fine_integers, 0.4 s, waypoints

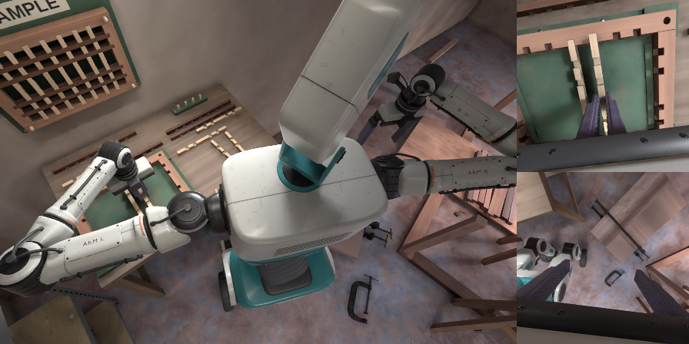R 225 -370 1039, 0 0 -100, 0 -100 0, 128. L 277 414 849, 0 0 -100, 41 -91 0, 11. Base. Camera -162 194 1729, 45 -19 -87, -24 -97 9
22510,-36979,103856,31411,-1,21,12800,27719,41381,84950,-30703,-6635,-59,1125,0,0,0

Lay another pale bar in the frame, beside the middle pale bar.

22510,-36978,103859,31410,-2,23,12800,27613,41384,83159,-30716,-6624,-27,20,-1,-1,1
